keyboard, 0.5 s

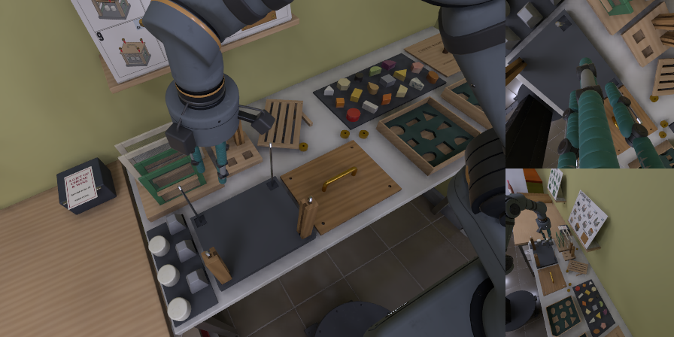R -112 434 304, -12 99 7, -52 -12 85, 42. Base. Camera 670, -7 82 56, 100 9 0

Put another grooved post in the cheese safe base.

> d13 f14 w119 i3 e18 j5
